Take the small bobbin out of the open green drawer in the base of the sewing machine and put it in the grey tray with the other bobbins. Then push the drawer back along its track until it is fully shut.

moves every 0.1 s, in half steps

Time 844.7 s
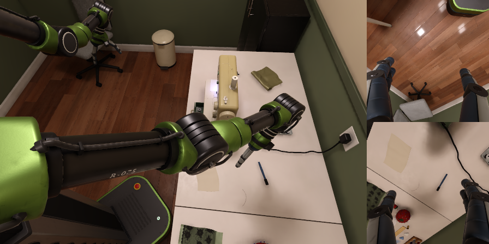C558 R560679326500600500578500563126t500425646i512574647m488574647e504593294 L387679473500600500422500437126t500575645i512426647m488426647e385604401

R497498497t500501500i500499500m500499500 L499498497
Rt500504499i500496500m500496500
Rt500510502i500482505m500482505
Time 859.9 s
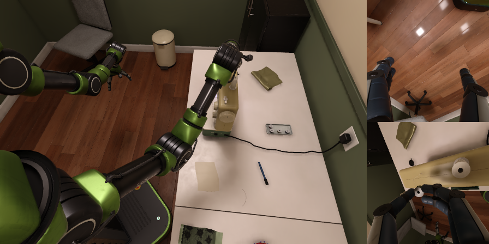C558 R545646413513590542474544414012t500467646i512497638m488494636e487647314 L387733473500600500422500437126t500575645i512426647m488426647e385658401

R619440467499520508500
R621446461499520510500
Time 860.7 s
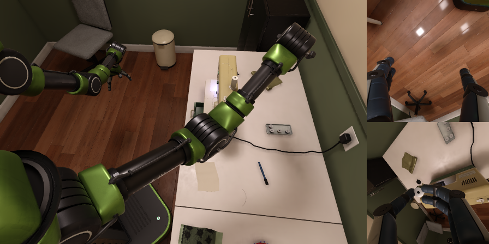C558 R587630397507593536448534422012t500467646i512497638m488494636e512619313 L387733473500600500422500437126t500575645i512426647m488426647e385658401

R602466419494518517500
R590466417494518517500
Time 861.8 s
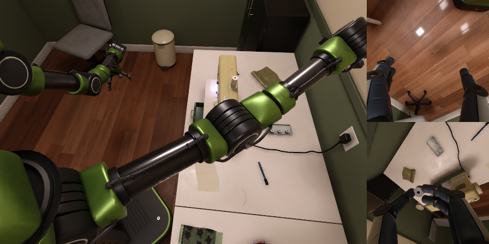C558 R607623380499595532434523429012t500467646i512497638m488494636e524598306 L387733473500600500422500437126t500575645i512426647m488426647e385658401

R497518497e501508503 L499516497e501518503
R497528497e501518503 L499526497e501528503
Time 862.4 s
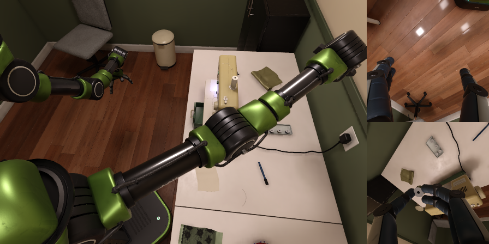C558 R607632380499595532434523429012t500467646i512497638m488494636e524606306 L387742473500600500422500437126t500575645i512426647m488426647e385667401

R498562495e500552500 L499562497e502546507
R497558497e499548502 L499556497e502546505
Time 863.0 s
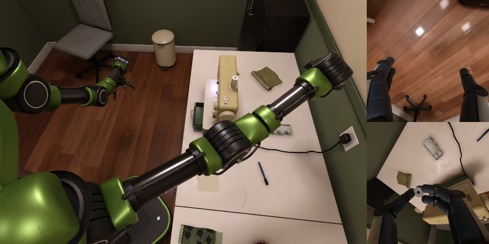C558 R607647380499595532434523429012t500467646i512497638m488494636e524621306 L386757473500600500422500437126t500575645i512426647m488426647e385680401

R497550497e502544501 L501550498e503548503
R498550495e502544501 L501548498e503550503
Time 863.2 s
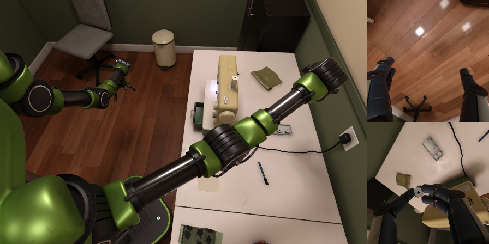C558 R607652380499595532434523429012t500467646i512497638m488494636e524625306 L387762473500600500422500437126t500575645i512426647m488426647e385685401

R498550495e502544501 L499550497e501550503
R498552495e500546500 L499552497e501548504
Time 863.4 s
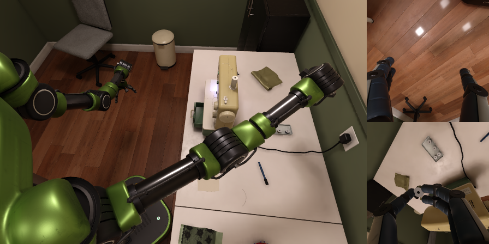C558 R607657380499595532434523429012t500467646i512497638m488494636e524630306 L387766473500600500422500437126t500575645i512426647m488426647e385689401

R497552497e500544500 L499552497e501548504
R497550497e499544502 L501548498e501548503
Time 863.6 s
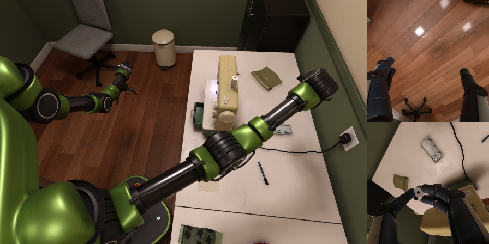C558 R607661380499595532434523429012t500467646i512497638m488494636e524634306 L386771473500600500422500437126t500575645i512426647m488426647e385694402

R497548497e501542503 L500546500e501550503
R497550497e502544501 L501548498e501550503
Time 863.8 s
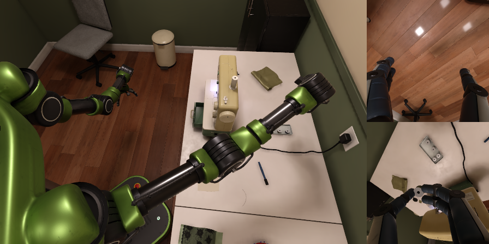C558 R607666380499595532434523429012t500467646i512497638m488494636e524639306 L387776473500600500422500437126t500575645i512426647m488426647e385698402

R497550497e502544501 L499548497e501550503
R497552497e500546500 L499550497e501548503
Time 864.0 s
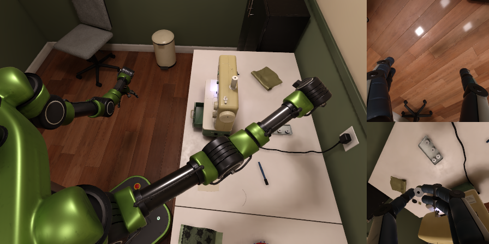C558 R607670380499595532434523429012t500467646i512497638m488494636e524643306 L387780473500600500422500437126t500575645i512426647m488426647e385703401

R497550497e500544500 L499550497e501548503
R498548495e502542501 L499548497e501548503
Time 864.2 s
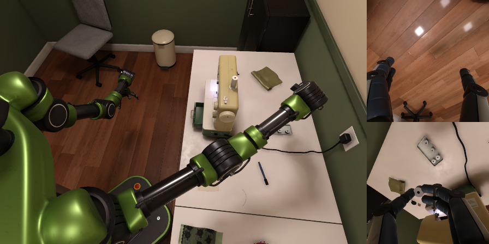C558 R607675380499595532434523429012t500467646i512497638m488494636e524648306 L386785473500600500422500437126t500575645i512426647m488426647e385707401

R498548495e502542501 L500548500e501548504
R498550495e502544501 L501550498e502548505
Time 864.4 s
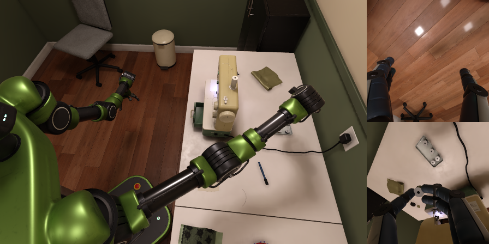C558 R607679380499595532434523429012t500467646i512497638m488494636e524652306 L386789473500600500422500437126t500575645i512426647m488426647e385712401

R497550497e502544501 L501550498e501548503
R499550497e499542502 L499548497e501548503
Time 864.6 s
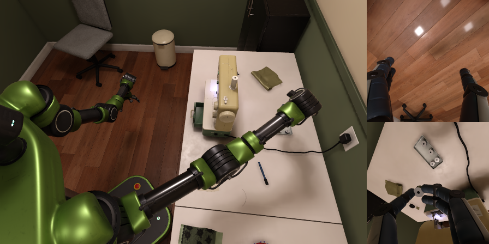C558 R607684380499595532434523429012t500467646i512497638m488494636e524657306 L387794473500600500422500437126t500575645i512426647m488426647e385716402

R499548497e499542502 L498548499e501548503
R497548497e501542503 L498548499e501550503
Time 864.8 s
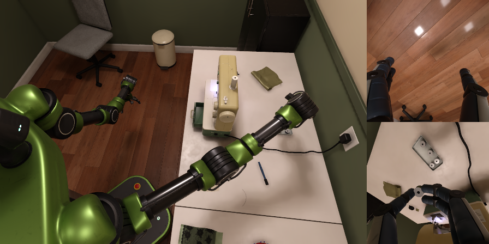C558 R607688380499595532434523429012t500467646i512497638m488494636e524661306 L386798473500600500422500437126t500575645i512426647m488426647e385721402

R497550497e502546501 L501548498e501550503
R497550497e500544500 L501548498e501550503
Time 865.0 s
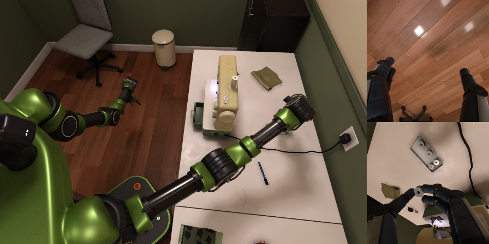C558 R607693380499595532434523429012t500467646i512497638m488494636e524666306 L386803473500600500422500437126t500575645i512426647m488426647e385725402

R497552497e500546500 L501550498e501548503
R497550497e500544500 L499550497e501548503
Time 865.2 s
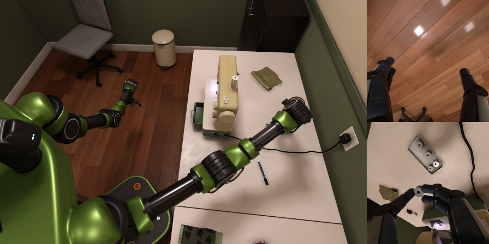C558 R607697380499595532434523429012t500467646i512497638m488494636e524670306 L387807473500600500422500437126t500575645i512426647m488426647e385730402

R497548497e500542500 L498548499e501548503
R499546497e502542501 L498546499e501550503
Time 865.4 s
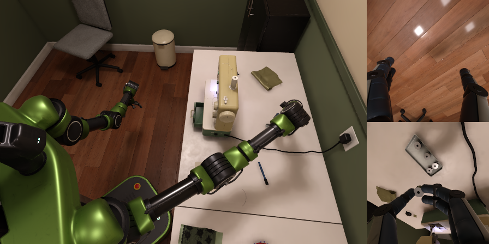C558 R607702380499595532434523429012t500467646i512497638m488494636e524675306 L386812473500600500422500437126t500575645i512426647m488426647e385734402

R499544497e502540501 L500544500e502552501
R499540497e502538501 L501538498e501554498
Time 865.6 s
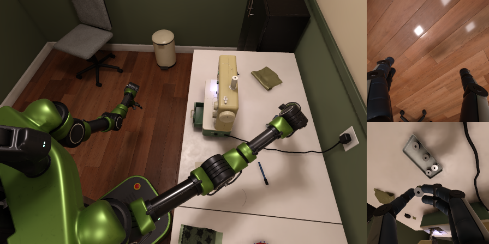C558 R607706380499595532434523429012t500467646i512497638m488494636e524679306 L386816473500600500422500437126t500575645i512426647m488426647e385739402

R497530497e502530501 L501530498e501542498
R497522497e502520501 L499522497e502528501
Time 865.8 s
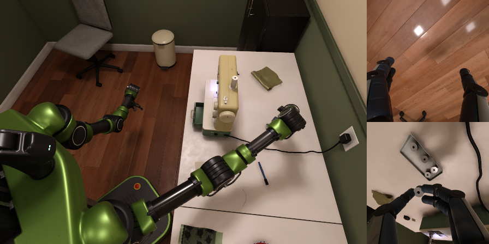C558 R607709380499595532434523429012t500467646i512497638m488494636e524683306 L387819473500600500422500437126t500575645i512426647m488426647e385744401

hold
hold
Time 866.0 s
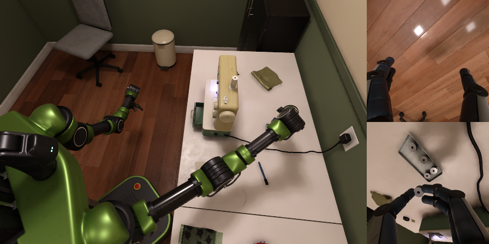C558 R607710380499595532434523429012t500467646i512497638m488494636e524684306 L386820473500600500422500437126t500575645i512426647m488426647e385745401

hold
hold
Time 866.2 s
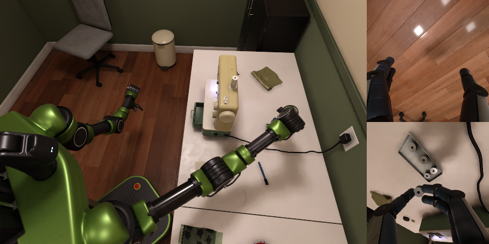C558 R607710380499595532434523429012t500467646i512497638m488494636e524684306 L386820473500600500422500437126t500575645i512426647m488426647e385745401

R504518495500504500500
R511538493501508503500
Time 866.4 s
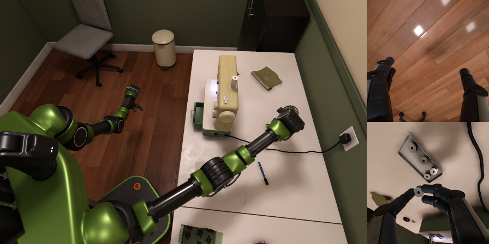C558 R608712380499595532433523430012t500467646i512497638m488494636e524684306 L386821473500600500422500437126t500575645i512426647m488426647e385745401

R517560493503512503500
R520570492503514503500
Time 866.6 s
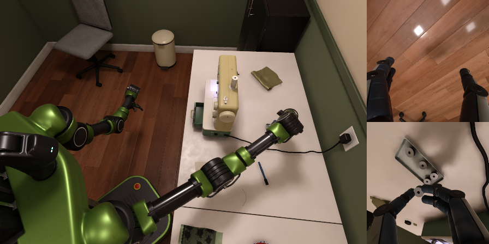C558 R609717379499595533430523432012t500467646i512497638m488494636e525685306 L386821473500600500422500437126t500575645i512426647m488426647e385745401

R515568494503512503500
R508558494501510503500
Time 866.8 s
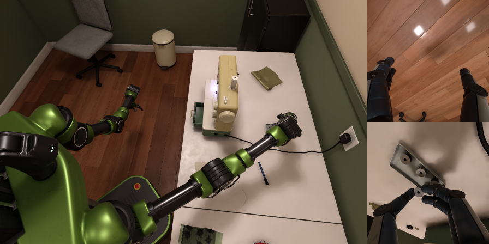C558 R611724379499594533427522435012t500467646i512497638m488494636e525686305 L386821473500600500422500437126t500575645i512426647m488426647e385745401

R501542496
R499530497
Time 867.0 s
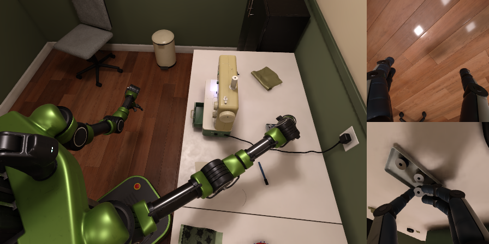C558 R611727379499594533426522436012t500467646i512497638m488494636e524687305 L386821473500600500422500437126t500575645i512426647m488426647e385745401

R497522497
R497518497
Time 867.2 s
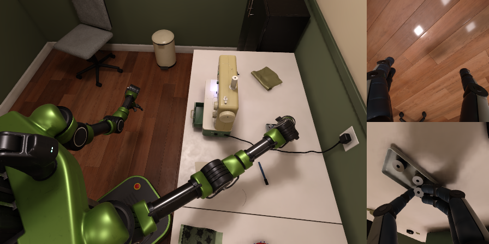C558 R611729379499594533426522436012t500467646i512497638m488494636e524688305 L386821473500600500422500437126t500575645i512426647m488426647e385745401

hold
hold
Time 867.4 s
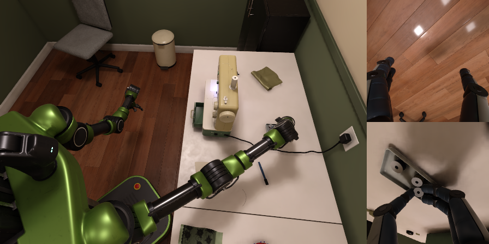C558 R611730379500594533426522436012t500467646i512497638m488494636e524689305 L386821473500600500422500437126t500575645i512426647m488426647e385745401

Ri500497498
hold
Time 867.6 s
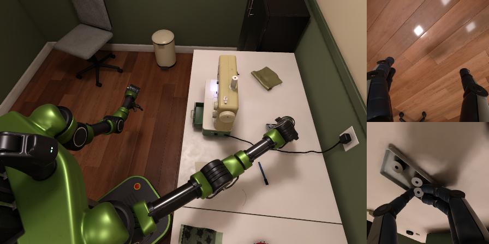C558 R611730379500594533426522436012t500467646i512497638m488494636e524689305 L386821473500600500422500437126t500575645i512426647m488426647e385745401

hold
Rt500491500i500499500
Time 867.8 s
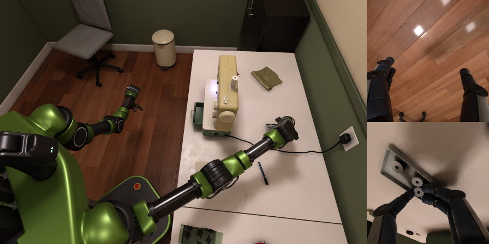C558 R611730379500594533426522436011t500467646i512497638m488494636e524689305 L386821473500600500422500437126t500575645i512426647m488426647e385745401

Rt500490500
Rt500489500
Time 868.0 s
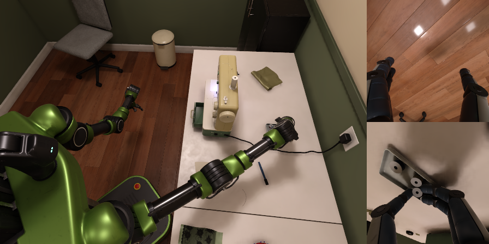C558 R611730379499594533426522436016t500461646i512495637m488494636e524689305 L386821473500600500422500437126t500575645i512426647m488426647e385745401

Rt500489500i500501501
Rt500491500
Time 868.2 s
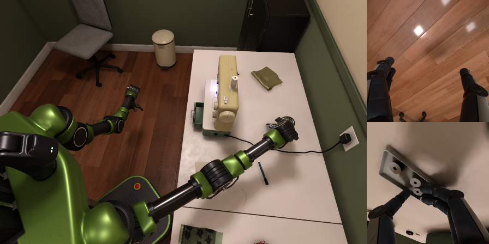C558 R611730379500594533426522436023t500455646i512494637m488494636e524689305 L386821473500600500422500437126t500575645i512426647m488426647e385745401

Rt500496500
Rt500504500
Rt500507500
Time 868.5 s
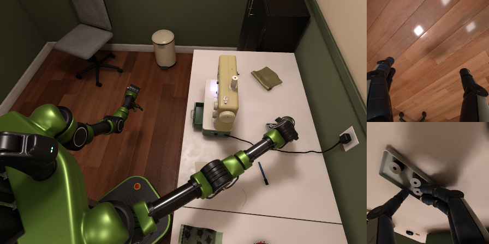C558 R611730379500594533426522436024t500453646i512494637m488494636e524689305 L386821473500600500422500437126t500575645i512426647m488426647e385745401

Rt500507500
Rt500506500
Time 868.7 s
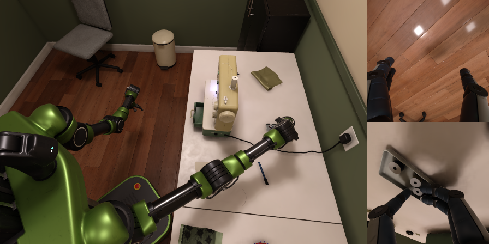C558 R611730379500594533426522436020t500458646i512494637m488494636e524689305 L386821473500600500422500437126t500575645i512426647m488426647e385745401

Rt500507500
Rt500507500
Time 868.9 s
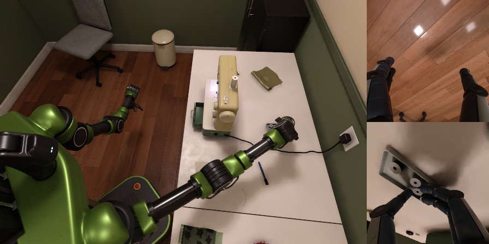C558 R611730379500594533426522436016t500461646i512494637m488494636e524689305 L386821473500600500422500437126t500575645i512426647m488426647e385745401

Rt500503500
Rt500498500
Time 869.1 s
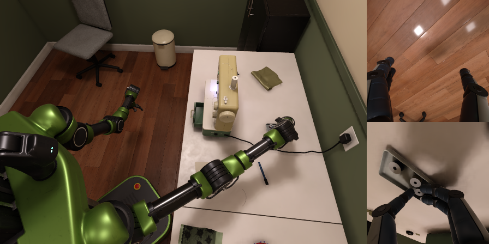C558 R611730379500594533426522436013t500464647i512494637m488494636e524689305 L386821473500600500422500437126t500575645i512426647m488426647e385745401

Rt500494500
R497488497t500494500
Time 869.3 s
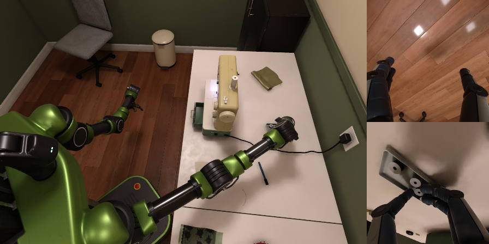C558 R611730379499594533426522436015t500462647i512494637m488494636e524689305 L386821473500600500422500437126t500575645i512426647m488426647e385745401

R495474496t500497500
R494448494501496498500t500500499
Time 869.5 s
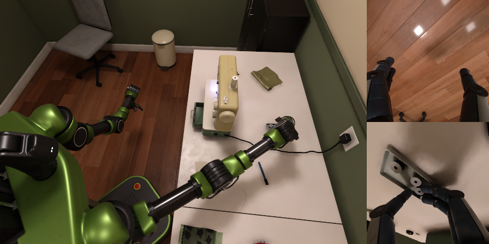C558 R611729379499594533426522436019t500459647i512496638m488494636e524689305 L386821473500600500422500437126t500575645i512426647m488426647e385745401

R489426494501492498500t500502499i500501500
R482404511499488496500
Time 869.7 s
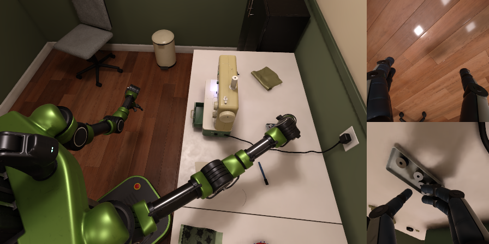C558 R611723379499594533428522435018t500460646i512496638m488494636e524688305 L386821473500600500422500437126t500575645i512426647m488426647e385745401

R471392530498486493500
R462386550497486490500t500501500
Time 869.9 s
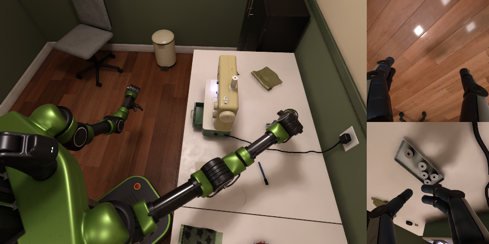C558 R609714381500594533431524432018t500461646i512496638m488494636e524684306 L386820473500600500422500437126t500575645i512426647m488426647e385745401

R454386560498486489500
R447390568498488487500
